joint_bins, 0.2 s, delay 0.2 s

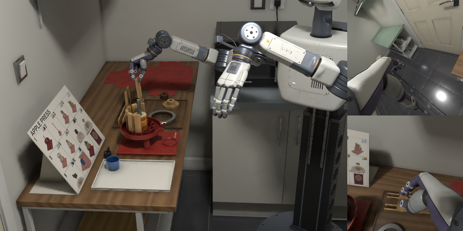R joints -46 47 82 94 59 -71 39, 237 -780 211, 42 11 -90, 26 -96 1, 6, tips 14 31 124, 23 52 126, 8 53 125, -10 43 56, -22 42 51. L joints 102 1 -69 68 59 -98 61, 621 -71 417, 0 0 -100, -100 0 0, 96, tips 15 12 123, 21 -106 124, 4 -106 125, -13 -107 122, -28 -104 102. Torso joints 721. Base. Camera 1753 583 1059, -71 -54 -46, -59 81 -4

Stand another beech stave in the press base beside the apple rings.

131 143 118 151 109 102 177 0 128 128 128 128 128 128 128 128 128 128 128 128 128 128 128 128 128 128 128 128 128 128 255 128 128 128 128 128 128 128 128 128 128 128 128 128 128 128 128 128 128 128
